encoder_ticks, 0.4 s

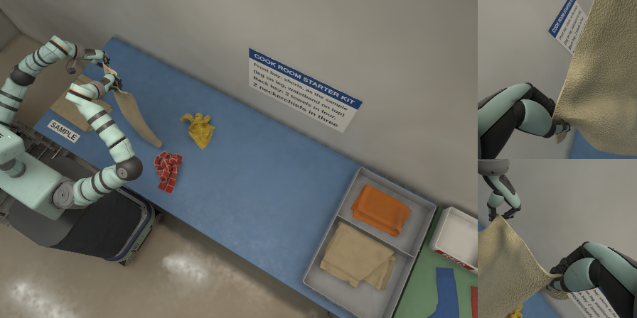R joints 116 71 -58 101 122 -114 89, 471 -183 571, 21 -2 -98, 98 8 20, 0, tips 10 34 105, 18 39 105, 4 44 106. L joints 100 32 -41 73 103 -104 54, 565 -7 478, 10 -4 -99, -79 60 -10, 0, tips 12 -31 105, 18 -42 106, 4 -42 106. Torso joints 299. Base. Camera 115 -969 1707, 28 19 -94, 51 -86 -2
3373,2858,1385,3200,3435,756,3062,0,10,34,105,18,39,105,4,44,106,3184,2412,1579,2878,3215,870,2658,0,12,-31,105,18,-42,106,4,-42,106,299,0,0,2048

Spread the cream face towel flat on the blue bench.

3447,2844,1290,3218,3459,678,3256,0,18,73,82,14,17,91,4,29,98,3214,2425,1573,2881,3193,857,2669,0,18,-70,83,15,-17,92,4,-29,98,299,0,0,2048
